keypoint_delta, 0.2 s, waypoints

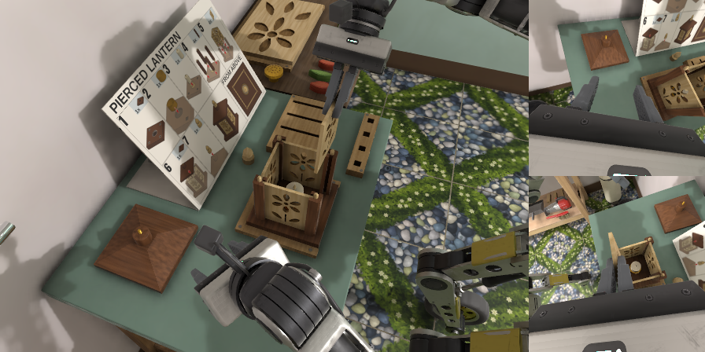R 103 450 469, -29 74 -60, -90 -1 43, 5. L -80 537 241, -47 70 54, 75 0 66, 58. Base. Camera 746, -2 80 60, 100 2 0

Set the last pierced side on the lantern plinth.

R494507481506500498514501491 L500500500 B500500500
